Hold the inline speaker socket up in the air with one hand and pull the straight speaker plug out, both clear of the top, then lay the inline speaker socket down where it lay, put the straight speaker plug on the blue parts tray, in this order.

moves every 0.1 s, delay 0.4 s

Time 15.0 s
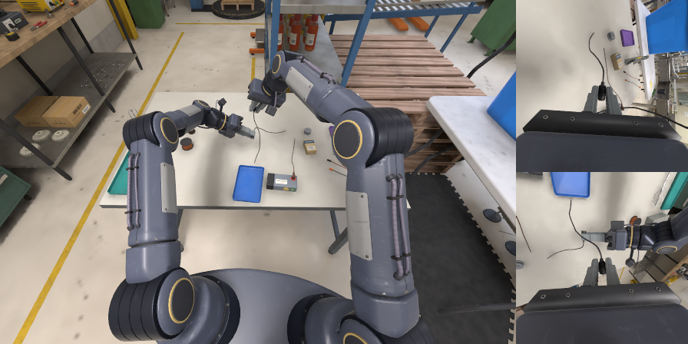C553 R496617408460584536409461489012e544559312 L495655415581558512558426465014e440584339

hold
hold
hold
hold
hold
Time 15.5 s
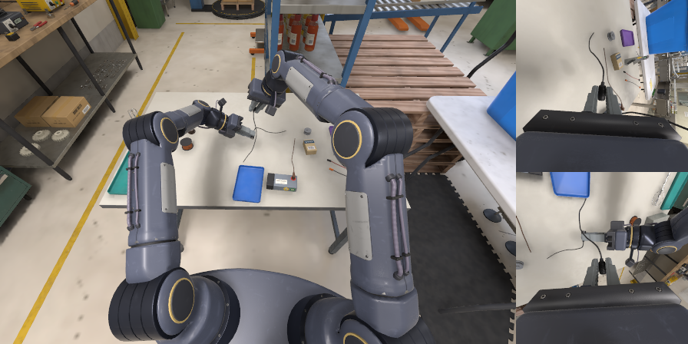C553 R496618408460584536409461489012e544559312 L495655415581558511558426465014e440584339

hold
hold
hold
hold
hold
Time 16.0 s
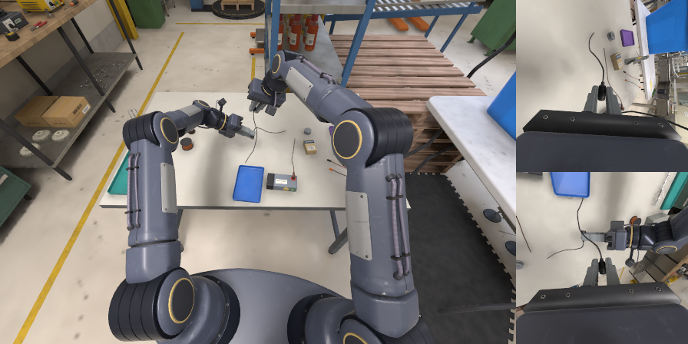C553 R496618408460584536409461489012e544559312 L495655415581558511558426465014e440584339

hold
hold
hold
hold
hold
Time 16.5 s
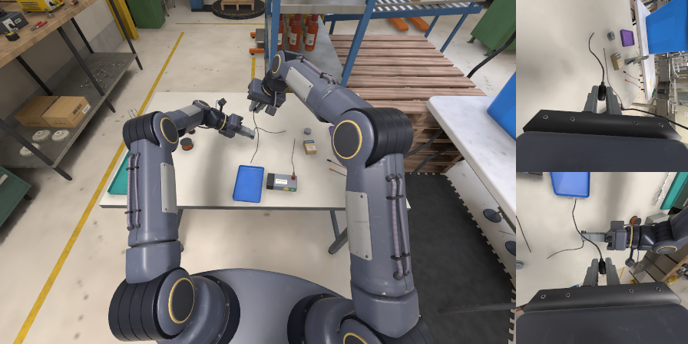C553 R496618408460584536409461489012e544559312 L495655415581558511558426465014e440584339

hold
hold
hold
hold
hold
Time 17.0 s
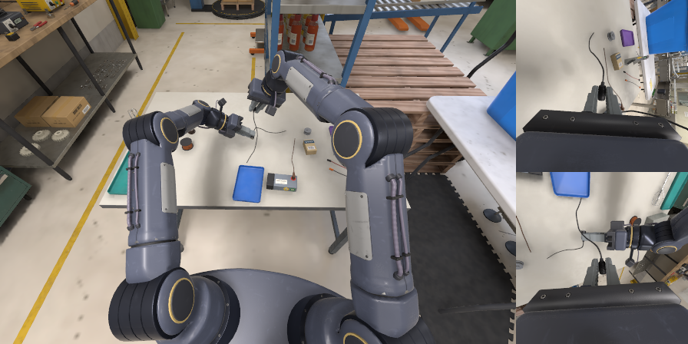C553 R496618408460584536409461489012e544559312 L495655415581558511558426465014e440584339

hold
hold
hold
hold
hold
